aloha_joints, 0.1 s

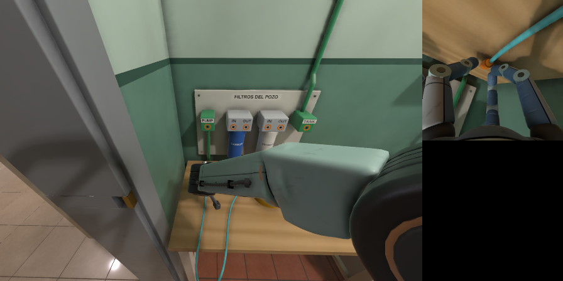R joints -37 9 113 -64 26 -9, 504 263 24, 58 7 -81, -11 99 1, 18, tips 0 -35 146, 5 2 144, -9 5 147. Torso joints 21. Base. Camera 112 214 523, 82 3 -57, 4 -100 0
[-0.637, 0.159, 1.974, -1.117, 0.454, -0.152, 0.13, 0.000, -0.035, 0.146, 0.005, 0.002, 0.144, -0.009, 0.005, 0.147, 0.021, 0.000, 0.000, 0.000]

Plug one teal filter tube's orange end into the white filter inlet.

[-0.654, 0.095, 1.961, -1.048, 0.541, -0.179, 0.12, 0.000, -0.035, 0.146, 0.004, 0.002, 0.144, -0.008, 0.004, 0.147, 0.021, 0.000, 0.000, 0.000]
